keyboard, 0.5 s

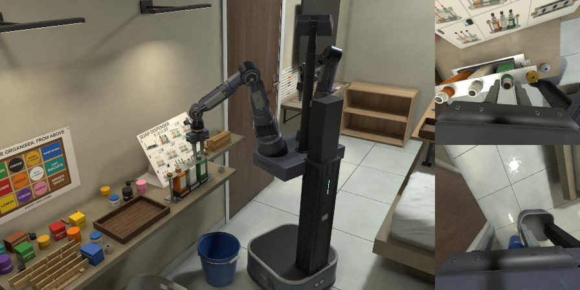R 579 785 2449, 0 100 0, 59 0 -80, 55. L -116 813 1705, 0 100 0, 80 0 60, 32. Base. Camera 982, -1 41 91, 100 2 0

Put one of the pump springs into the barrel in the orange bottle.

R> s1 L> d1 r33 w10 e1 x3
